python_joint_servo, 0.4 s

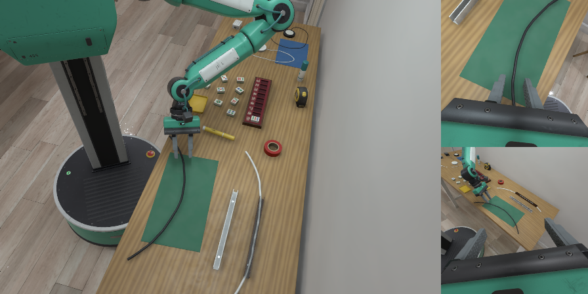R joints 55 40 -28 102 -71 86 -58, 578 -158 1224, -2 85 -53, 94 19 28, 110. L joints 44 72 -98 137 3 -58 -100, 375 271 850, 54 -12 -83, -22 -97 0, 34. Torso joints 718. Camera 978 116 1695, -56 26 -79, 34 94 8
right.servo_j([0.953, 0.706, -0.490, 1.774, -1.244, 1.499, -1.020])
right.gripper.move(0.110)
left.servo_j([0.769, 1.250, -1.712, 2.392, 0.057, -1.015, -1.738])
left.gripper.move(0.034)
torso.move(0.718)

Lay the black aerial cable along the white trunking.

left.servo_j([0.763, 1.188, -1.707, 2.298, 0.061, -0.977, -1.742])
left.gripper.move(0.025)
